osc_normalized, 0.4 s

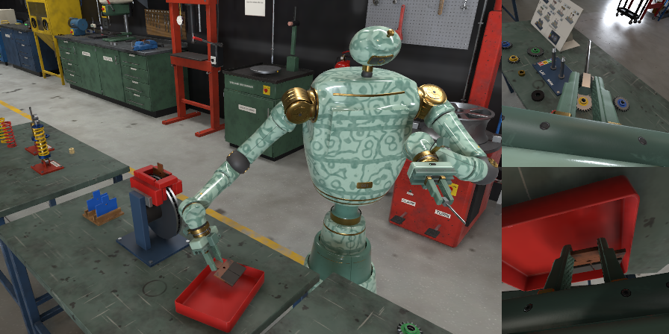R 263 -549 71, 23 36 -91, -84 55 0, 32. L 545 41 451, 94 -9 -32, -9 -100 0, 18. Base. Camera 1388 -556 960, -90 10 -42, 11 99 0

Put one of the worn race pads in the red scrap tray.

[0.001, 0.001, -0.221, -0.016, -0.001, 0.000, 0.10, 0.000, 0.000, 0.000, 0.000, 0.000, 0.000, 0.99, 0.000, 0.000, 0.000]
